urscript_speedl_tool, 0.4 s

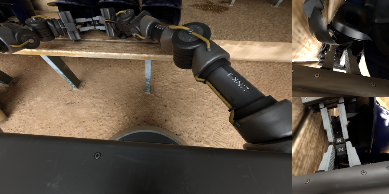R -255 268 615, -88 19 44, -7 -95 29, 27. L -288 268 607, 81 14 57, -5 -95 30, 22. Head 4 59. Camera 323, 0 86 52, 100 0 0

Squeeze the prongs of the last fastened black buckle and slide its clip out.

speedl(in_tool([-0.003, 0.000, 0.002, 0.00, 0.00, 0.00]), a=5) # right
rq_move(193) # right
speedl(in_tool([0.000, 0.000, 0.000, 0.00, 0.00, 0.00]), a=5) # left
rq_move(255) # left
set_head([0.00, 0.00])
